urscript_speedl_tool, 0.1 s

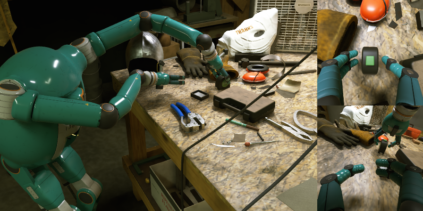R 74 637 1398, 81 30 50, 57 -27 -77, 23, tips 0 -20 129, 12 19 130, -12 19 130. L 286 661 1445, 45 86 22, 40 2 -92, 55, tips 0 36 146, 12 -36 147, -12 -36 147. Camera 711, -2 48 88, 100 4 0

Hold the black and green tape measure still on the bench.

speedl(in_tool([0.000, 0.000, 0.000, 0.00, 0.00, 0.00]), a=5) # right
rq_move(210) # right
set_thumb([0.000, 0.000, 0.000]) # right
set_index([0.000, 0.000, 0.000]) # right
set_middle([0.000, 0.000, 0.000]) # right
speedl(in_tool([-0.023, -0.002, 0.050, 0.00, 0.00, 0.00]), a=5) # left
rq_move(162) # left
set_thumb([0.000, -0.013, 0.000]) # left
set_index([0.000, 0.010, 0.000]) # left
set_middle([0.000, 0.010, 0.000]) # left
